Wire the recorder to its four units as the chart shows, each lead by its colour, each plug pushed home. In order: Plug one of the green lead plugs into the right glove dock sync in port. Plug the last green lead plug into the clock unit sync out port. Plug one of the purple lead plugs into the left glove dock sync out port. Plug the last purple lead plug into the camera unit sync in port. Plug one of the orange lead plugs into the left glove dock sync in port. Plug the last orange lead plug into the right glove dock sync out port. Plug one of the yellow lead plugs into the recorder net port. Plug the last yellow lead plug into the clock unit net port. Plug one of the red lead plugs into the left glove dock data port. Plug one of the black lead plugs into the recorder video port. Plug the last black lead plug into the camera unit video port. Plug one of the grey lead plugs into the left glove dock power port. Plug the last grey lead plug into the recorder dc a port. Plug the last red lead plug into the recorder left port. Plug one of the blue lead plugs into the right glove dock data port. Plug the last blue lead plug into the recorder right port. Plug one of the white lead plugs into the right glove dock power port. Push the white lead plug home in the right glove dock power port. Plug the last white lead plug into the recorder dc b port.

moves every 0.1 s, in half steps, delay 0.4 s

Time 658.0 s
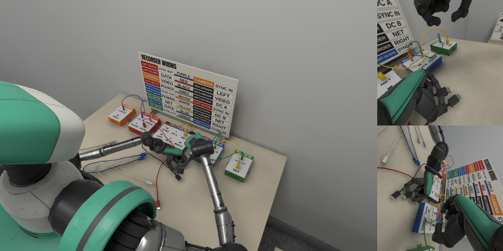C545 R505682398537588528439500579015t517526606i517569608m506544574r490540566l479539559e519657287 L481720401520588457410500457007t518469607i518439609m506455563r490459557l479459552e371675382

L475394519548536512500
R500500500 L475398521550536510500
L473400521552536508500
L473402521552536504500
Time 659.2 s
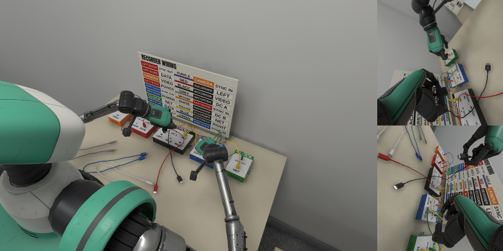C545 R515682392537588528439500579015t517526606i517569608m506544574r490540566l479539559e522651279 L468657416514584553403500526007t518469607i518439609m506455562r490457556l478459551e363650407

L492410504555516476500
L494412504553516474500
L494414502549516476500
L496420500533510485500
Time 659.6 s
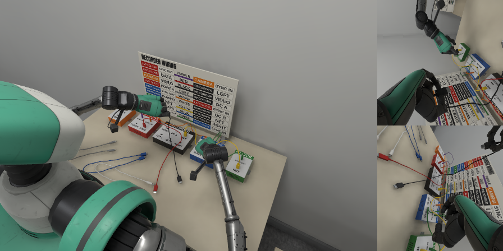C545 R515682392537588529439500579015t517526606i517569608m506544574r490540566l479539559e522651279 L466639418532559574408500540007t518469607i518439609m506455562r490457556l478459551e357646409

L498428500
L502434500502500498500
L502440500
L500442498
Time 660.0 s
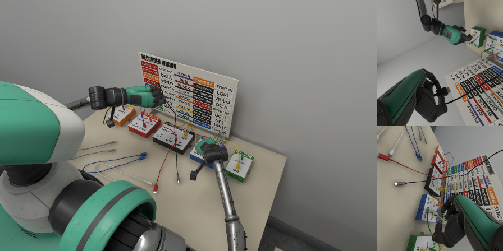C545 R515682392537588528439500579015t517526606i517569608m506544574r490540566l479539559e522651279 L465618419548522585413499550007t518469607i518439609m506455562r490457556l478459551e349642410

L498444500
L498446500
L500446500
L500442498
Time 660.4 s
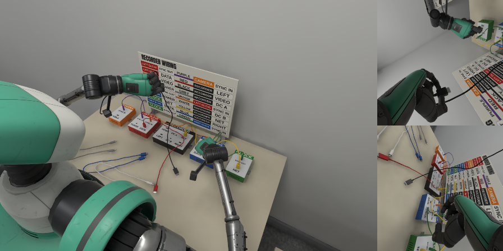C545 R515682392537588528439500579015t517526606i517569608m506544574r490540566l479539559e522651279 L466605419548521585413500550007t518469607i518439609m506455562r490457556l478459551e354635413

L500440498
L500434498
L500424498
L498412498
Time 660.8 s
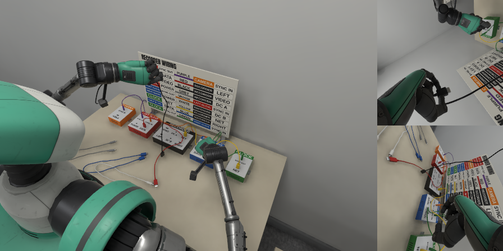C545 R515682392537588528439500579015t517526606i517569608m506544574r490540566l479539559e522651279 L465594419548521585413500549007t518469607i518439609m506455562r490457556l478459551e358629415

L498404498
L500406498
L500418498
L500440498
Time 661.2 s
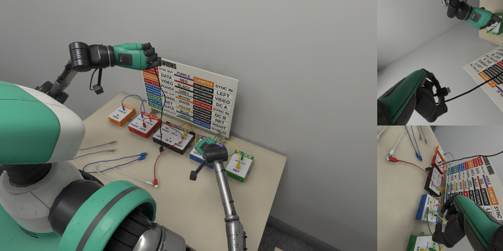C545 R515682392537588528439500579015t517526606i517569608m506544574r490540566l479539559e522651279 L466579419548521585413500549007t518469607i518439609m506455562r490457556l478459551e364620417

L498458500
L498476500
hold
hold
